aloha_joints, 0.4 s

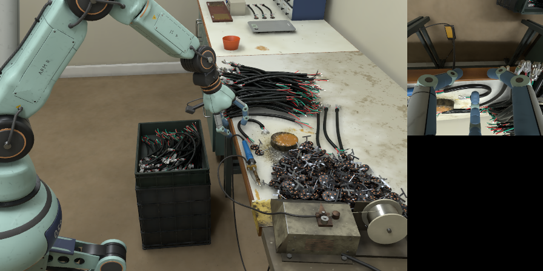R joints -24 21 101 -24 24 -19, 547 214 769, 40 8 -91, 42 87 27, 53, tips 0 -35 147, 30 17 146, -30 17 146. Torso joints 76. Camera 380 -865 1411, 6 85 -53, 100 -8 -1
[-0.413, 0.359, 1.768, -0.423, 0.412, -0.333, 0.37, 0.000, -0.035, 0.147, 0.030, 0.017, 0.146, -0.030, 0.017, 0.146, 0.076]

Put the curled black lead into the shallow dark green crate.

[-0.409, 0.383, 1.758, -0.433, 0.397, -0.325, 0.38, 0.000, -0.035, 0.147, 0.030, 0.017, 0.146, -0.030, 0.017, 0.146, 0.076]
